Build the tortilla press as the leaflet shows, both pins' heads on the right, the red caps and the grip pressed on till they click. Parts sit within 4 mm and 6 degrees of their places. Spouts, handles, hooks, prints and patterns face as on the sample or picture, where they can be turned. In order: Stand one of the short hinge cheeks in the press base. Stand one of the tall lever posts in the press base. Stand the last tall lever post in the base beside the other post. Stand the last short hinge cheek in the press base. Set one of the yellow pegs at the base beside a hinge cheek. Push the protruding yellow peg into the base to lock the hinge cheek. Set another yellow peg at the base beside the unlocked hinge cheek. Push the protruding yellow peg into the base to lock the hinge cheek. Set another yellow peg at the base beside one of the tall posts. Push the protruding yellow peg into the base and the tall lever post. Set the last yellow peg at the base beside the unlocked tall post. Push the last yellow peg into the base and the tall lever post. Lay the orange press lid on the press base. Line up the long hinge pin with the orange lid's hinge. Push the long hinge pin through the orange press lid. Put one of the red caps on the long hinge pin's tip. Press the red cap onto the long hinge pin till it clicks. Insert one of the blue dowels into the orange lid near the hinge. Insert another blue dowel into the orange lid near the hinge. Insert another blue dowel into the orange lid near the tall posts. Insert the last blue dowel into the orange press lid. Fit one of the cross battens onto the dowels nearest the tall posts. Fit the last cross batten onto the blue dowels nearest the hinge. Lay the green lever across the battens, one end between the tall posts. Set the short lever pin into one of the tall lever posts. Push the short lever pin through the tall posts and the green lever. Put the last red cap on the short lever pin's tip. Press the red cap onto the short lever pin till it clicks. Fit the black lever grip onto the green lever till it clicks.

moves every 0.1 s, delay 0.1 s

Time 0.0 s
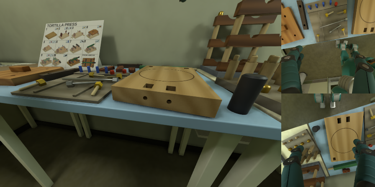C525 R540472306500600500409500542126t500425646i512574647m488574647e598428262 L438455313499600501591501459126t500575645i512426647m488426647e383417266 E524525

hold
R500501500
Re500498500 L500501500e499498500
Re501496499 Le498495500
Re501494499 Le497492500
R500502500e501492499 Le497490501
Re500490498 L501502500e497488501
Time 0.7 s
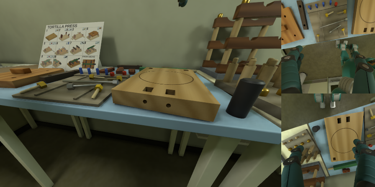C525 R539477305500600500409500542126t500425646i512574647m488574647e598430261 L438459312499600501591501459126t500575645i512426647m488426647e382418266 E524525

R500502500e500489498 Le496486502
Re500487497 Le495484502
Re499485496 Le495483503
Re498485496 Le495484505
R500502500e497485495 Le494485507
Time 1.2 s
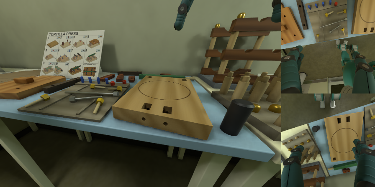C525 R539488304500600500409500542126t500425646i512574647m488574647e597434258 L437471311499600501591501459126t500575645i512426647m488426647e378421266 E524525

R500502500e496485494 Le494488508
R499501500e494485493 Le493492510
Re494486493 L500501500e493497512
R500499500500500501500e493486492 L500499500500500500500e493502512
R500501499e494490493 Le494507512
